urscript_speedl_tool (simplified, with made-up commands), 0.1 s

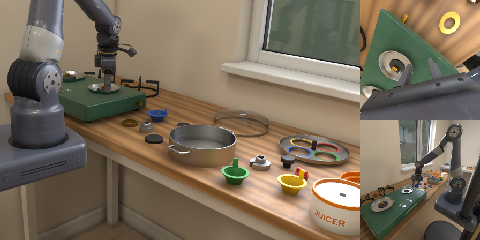R -238 387 1450, -4 98 17, 22 18 -96, 43. Base. Camera 1350, 2 33 94, 100 -5 0

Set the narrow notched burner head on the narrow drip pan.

speedl(in_tool([0.137, 0.200, -0.001, -0.18, 0.02, 0.08]), a=5)
rq_move(156)
set_base([0.000, 0.000, 0.00])
